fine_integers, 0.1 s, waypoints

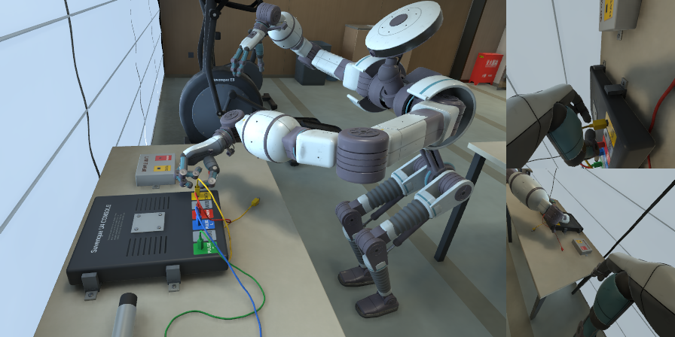R 603 -382 289, 0 0 -100, 87 50 0, 119, tips 21 -14 152, 30 130 154, 6 130 154. L 895 251 103, 13 85 -51, -99 8 -12, 6, tips 24 -39 133, 27 -76 135, 9 -54 93. Base. Camera 947 1106 635, -22 -85 -48, -97 22 5
60310,-38250,28943,15733,27172,9,11900,2132,-1367,15188,2993,12964,15358,577,13029,15450,89536,25128,10264,-15410,15639,7494,612,2441,-3879,13341,2671,-7631,13526,878,-5432,9286,0,0,0

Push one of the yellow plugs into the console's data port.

60371,-38167,28909,15849,27156,43,11900,2125,-1353,15192,2996,12954,15362,572,13023,15453,89483,25077,10224,-15408,15639,7495,231,2441,-4069,13341,2720,-7128,13528,849,-5431,9195,31,43,8
